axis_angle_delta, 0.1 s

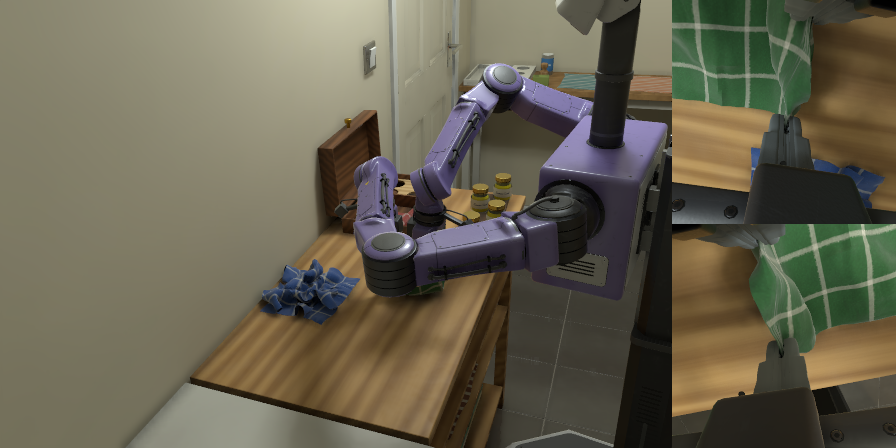R 367 125 888, 5 -5 -100, 14 -99 5, 2. L 466 138 889, -5 -6 -100, -13 99 -5, 2. Base. Camera -167 1277 1642, 50 -74 -45, -85 -53 -7

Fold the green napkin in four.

right position: -0.3 2.4 -2.9; rotation: 0.88 -0.47 0.12 0.3; gripper: 0.4
left position: -0.3 2.4 -2.9; rotation: 0.85 -0.06 -0.53 0.1; gripper: 0.0
base: 0.0 0.0 0.0
